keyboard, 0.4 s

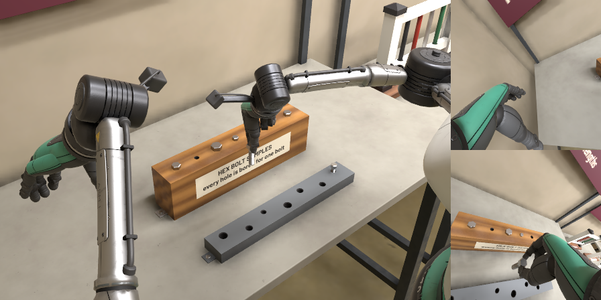R 48 647 891, 1 100 -1, -15 1 99, 5, tips 15 33 124, 16 62 125, 7 44 65, -10 41 57, -21 40 52. L -212 483 539, 0 100 0, 88 0 -48, 96, tips 15 12 123, 21 -106 124, 4 -106 125, -13 -107 122, -28 -104 102. Base. Camera 837, -1 60 80, 100 1 0

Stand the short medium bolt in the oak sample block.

R> d8 r1 w96 x5 middle 0 1 -2 ring -1 1 0
